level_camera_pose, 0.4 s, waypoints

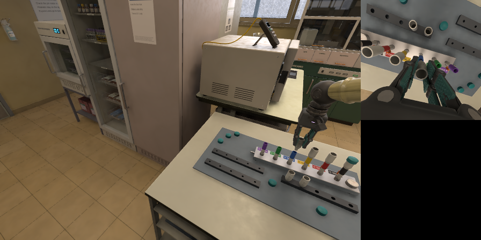R 528 491 561, 0 100 0, -87 0 49, 22. Base. Camera 672, 0 56 83, 100 0 0
R632623390500600500413500549022 B500500500

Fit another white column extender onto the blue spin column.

R632624390500600500413500550013
